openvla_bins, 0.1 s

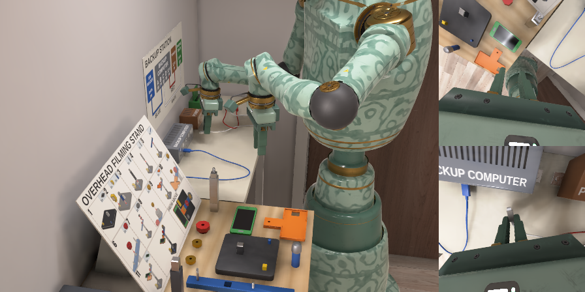R -44 -58 1796, -9 89 44, -16 -45 88, 11. L 105 3 1351, 1 88 47, -19 -46 87, 28. Base. Camera 846, -1 -88 -47

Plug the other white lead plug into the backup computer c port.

124 131 124 128 146 137 14 128 128 128 128 128 128 66 128 128 128
